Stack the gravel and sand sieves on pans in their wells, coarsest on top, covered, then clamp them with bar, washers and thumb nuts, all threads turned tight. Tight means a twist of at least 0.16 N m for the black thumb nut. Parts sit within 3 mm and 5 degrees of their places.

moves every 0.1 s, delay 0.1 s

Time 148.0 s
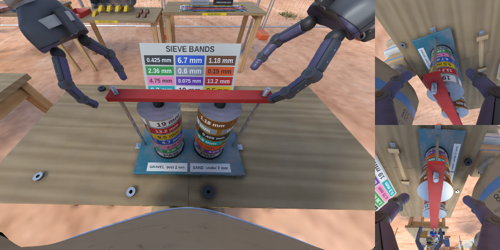C553 R539539308455590500500499400088t500445646i500550647e610491270 L451551314524597491533500594087t500555646i500452647e400485274

Rt500508500i500488486 L459518517510528515500t500492500i500513485
R499498498t500508497i500488487 L459516518510528513500t500492497i500511489
Rt500508494i500491491 L458516519511528512500t500492493i500503493
Rt500508491i500497496 L458515520512527510500t500492490i500503498e481510500
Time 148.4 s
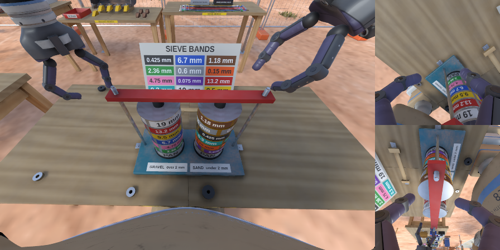C553 R539538308455590499500499400062t500455646i500533634e610490270 L432559322501600499568500573060t500545646i500469633e404483273

Rt500511488i500498499 L457513520512526508500t500488487e471516499
Rt500510490 L460511519511524506500t500489490e468520499
Rt500507498i500495498 L464511517510521505500t500494500i500505499e467522499
Rt500493506i500499500 L472511513508516503500t500506505i500501500e472522499
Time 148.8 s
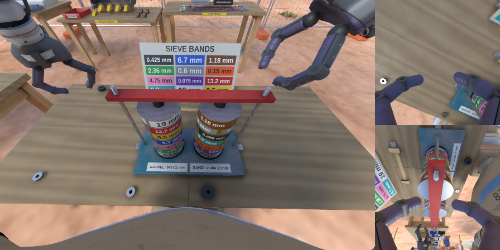C553 R538538308456590500500499400044t500468633i500529631e610490270 L414565331492598516590500543044t500531632i500471631e394488271

Rt500496502 L479509509506512502500t500503500e479518499
Rt500501495 L487506505504507501500t500498495
Rt500505493 L495501502502503501500t500495495
Rt500504496 Lt500499499
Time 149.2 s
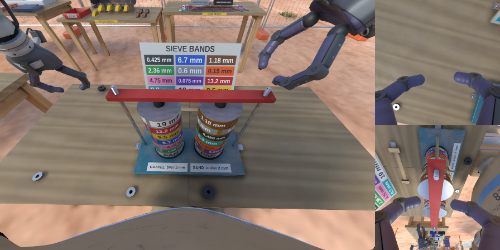C553 R539538308456590499500499400044t500467634i500528631e610490270 L405569336493596526597500526043t500532632i500473630e385494269

Rt500501500i500496499 L501498499t500496498i500508497
Rt500502500i500501500 Lt500498499i500499500
Ri500501500
hold
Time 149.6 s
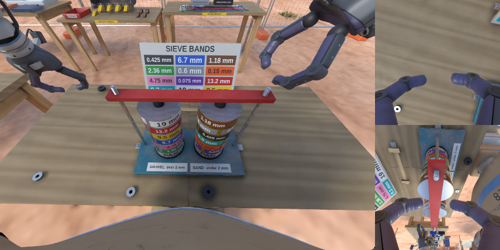C553 R538538308456590499500499400039t500470631i500526630e610490270 L405569336493596526597500525036t500528630i500476629e385494269

B498504500
B492511500
B486521500
B480530500
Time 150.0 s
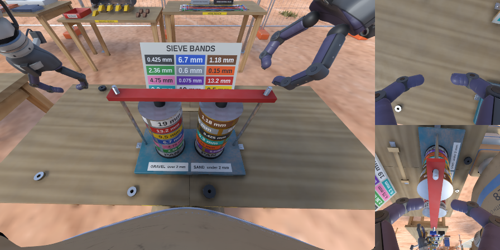C553 R538538308455589499500499400040t500472630i500528631e609490269 L404569335492596526597501525040t500528630i500472630e384494269

B475537499
B471542499
B469546500
B467549500
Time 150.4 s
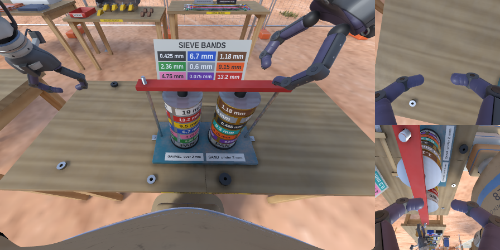C553 R538538307456590500500499400040t500472630i500528631e610490270 L404569335493596526597500525040t500528630i500472630e384494269

B467549499
B468547499
B472542500
B475538500
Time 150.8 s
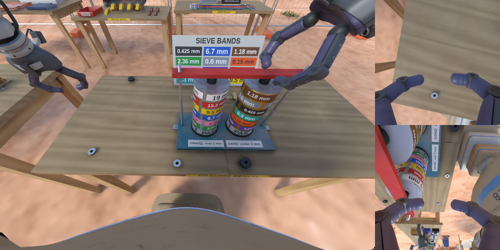C553 R539538308456590500500499400040t500472630i500528631e610490270 L405569336493596526597500525040t500528630i500472630e385494270

B480531500
B485522500
B492511500
hold
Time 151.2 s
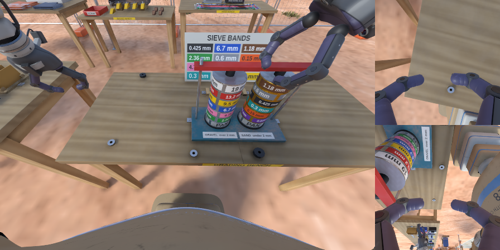C553 R539538308456590500500499400040t500472630i500528631e611490270 L405569336493596526597500525040t500528630i500472630e386494270

hold
hold
hold
hold
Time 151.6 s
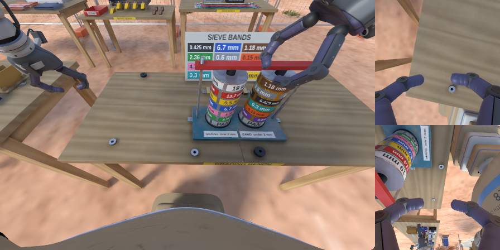C553 R539538308455590499500499400040t500472630i500528631e609490270 L405569336493596526597501525040t500528630i500472630e385494269

hold
hold
R499504498500496499500
R496509497500491498500
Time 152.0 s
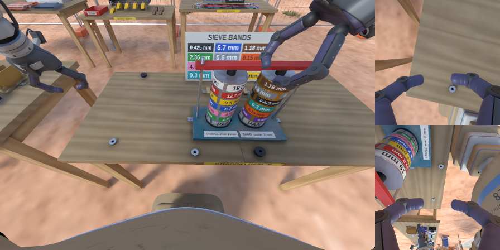C553 R538538308456590500500499400040t500472630i500528631e610490270 L405569336493596526597500525040t500528630i500472630e385494269

R492515497500486496500
R490519496501482495500
R488524495502478495500
R487528494502475494500
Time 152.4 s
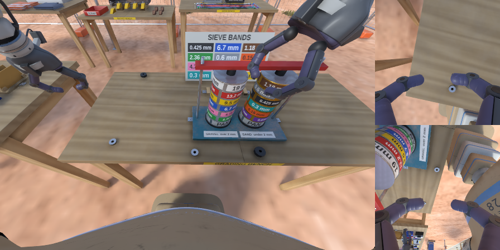C553 R536545307461592492519499402040t500472630i500528631e605490274 L405569336493596526597500525040t500528630i500472630e385494269

R485531494503472493500
R484533494504470494500
R483535493505468494500
R482537493506466494500
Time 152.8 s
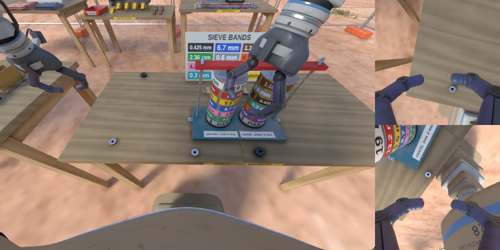C553 R530558304475595483556499417040t500472630i500528631e593489281 L405569336493596526597500525040t500528630i500472630e385494269

R481539494507464495500e458503515
R480541495507462496500
R480543496508460497500
R479545497509459498500
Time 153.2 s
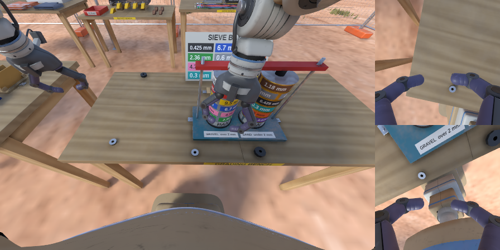C553 R522576302493598483590499456040t500472630i500528631e576490287 L405569336493596526597500525040t500528630i500472630e385494269

R480545498508459500500
R480544500508460501500
R482539501507464502500
R485531500505471502500
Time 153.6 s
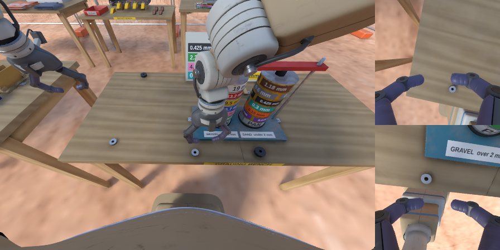C553 R513596302502600493599499516040t500472630i500528631e559497291 L405569336493596526597500525040t500528630i500472630e385494269

R489524500504478502500
R493516500503485502500
R497507500
R499501499501498501500
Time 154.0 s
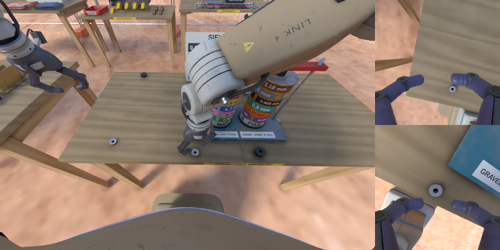C553 R508607302502600499588499548040t500472630i500528631e551502292 L405569336493596526597500525040t500528630i500472630e385494269

hold
hold
hold
hold
R502498500
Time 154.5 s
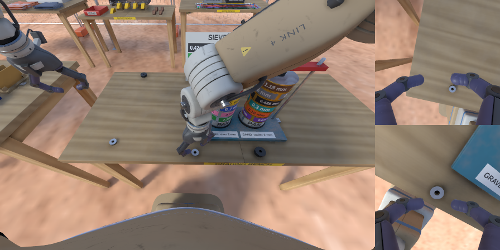C553 R507608302501600500587499550040t500472630i500528631e551502292 L405569336493596526597500525040t500528630i500472630e385494269

hold
R502498499
hold
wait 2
R500505499
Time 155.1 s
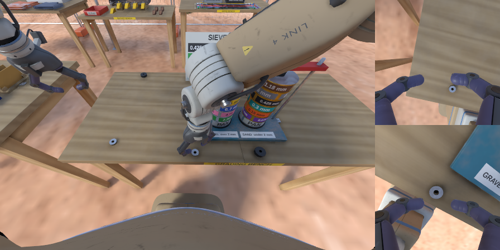C553 R508607302501600500587499550040t500472630i500528631e551502292 L405569336493596526597500525040t500528630i500472630e385494269

R500510499
R500510499e497515507
R501507499e500514507
hold
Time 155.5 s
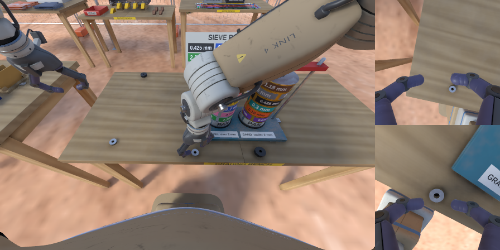C553 R507611302501600500587499550040t500472630i500528631e550505294 L405569336493596526597500525040t500528630i500472630e385494269

hold
hold
hold
R501506498
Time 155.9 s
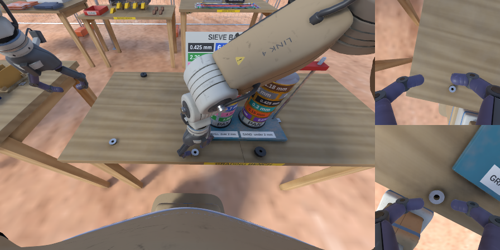C553 R507612302501600500587499550040t500472630i500528631e551506295 L405569336493596526597500525040t500528630i500472630e385494269

R500513498
R500512499
R501508499e499513506
Re501512506
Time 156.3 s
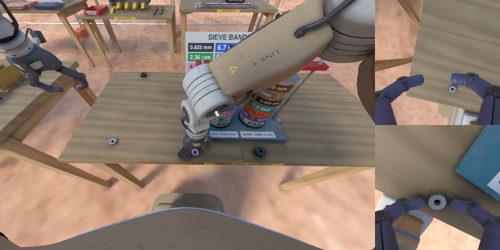C553 R507616302501600500587499550040t500472630i500528631e549509296 L405569336493596526597500525040t500528630i500472630e385494269

R501500499
hold
hold
Rt500505500i500495500
hold
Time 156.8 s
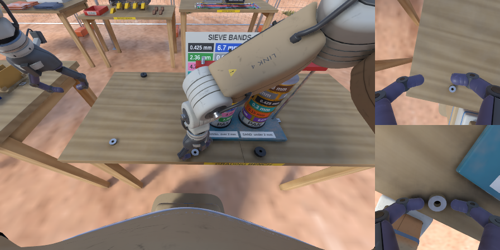C553 R507617302501600500587499550040t500472630i500528630e550511297 L405569336493596526597500525040t500528630i500472630e385494269

Ri500495500
Rt500502500i500495500
Rt500502500i500495500
Rt500502500i500495500
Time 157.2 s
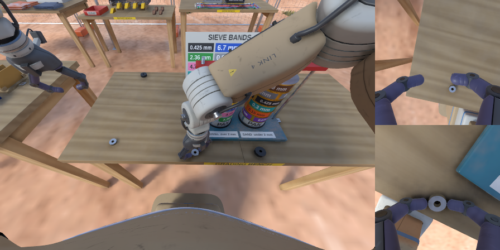C553 R507617302501600500587499550028t500477630i500522630e550511297 L405569336493596526597500525040t500528630i500472630e385494269

Rt500503500i500495500
Rt500503500i500495500
Rt500499500i500499499
Rt500501499i500496498
Rt500503498i500494497
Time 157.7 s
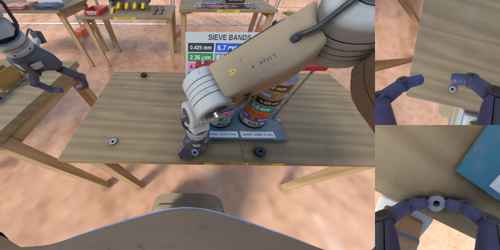C553 R507617302501600500587499550024t500478630i500518631e550511297 L405569336493596526597500525040t500528630i500472630e385494269

R500499499i500495497
Rt500505499i500494498
hold
R501498499 L501499498
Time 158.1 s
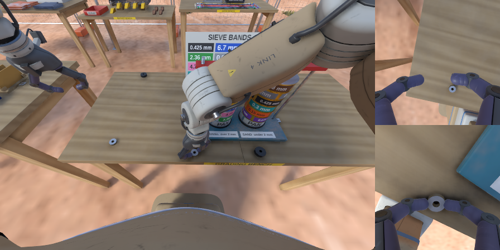C553 R507617302501600500587499550022t500479630i500517630e550512297 L405569336493596526597500525040t500528630i500472630e385494269

R502493499 L503504494500501500500
R502486499 L505510488500502500500
R503477500500499500500 L502515479500502500500e483516497
R505468502 L497517472499502500500e478521493
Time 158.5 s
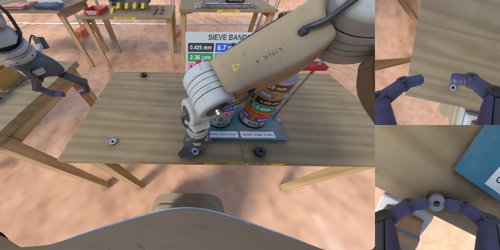C553 R507614302501600500587499550021t500479630i500517631e551510296 L406573332493596526597500523040t500528630i500472630e384495269

R508460505500499500500 L490514470497501499500
R510454507500498500500 L486511472496500499500
R511450508500497500500 L488509479497500499500
R511452508499497500500 L492509487497500500500
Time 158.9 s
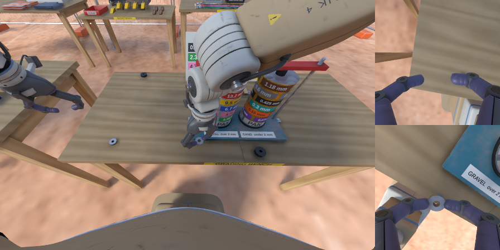C553 R511596305501600500585499552021t500479630i500517631e557499292 L401579321495597523598500522040t500528630i500472630e375503263

R511451509499497500500 L496505493
R512452509500497500500
R511457507500497499500
R509465506500497499500
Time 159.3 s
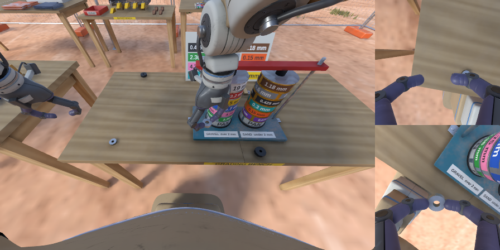C553 R515576309500600500583500556021t500479630i500517631e564488285 L399582319495598521598500522040t500528630i500472630e372505261

R508478506
R508490505500498500500
R506497503
hold
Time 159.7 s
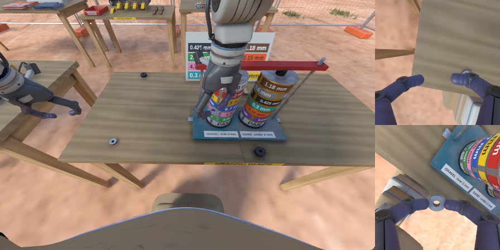C553 R518569312501600500581499559021t500479630i500517631e565484280 L399582319495598521598501522040t500528630i500472630e372505262

L501498499
hold
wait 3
L502497499
hold
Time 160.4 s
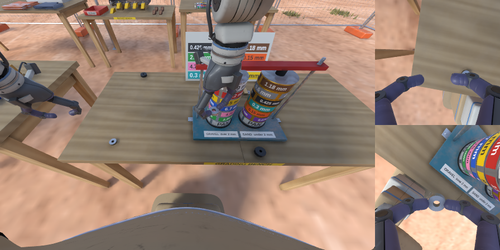C553 R518569312501600500581499559021t500479630i500517631e565484280 L400582319495598521598501522040t500528630i500472630e372505262

L501498499
hold
hold
R501496499 L501496499
R501490499e498494501 L501490499e495505505
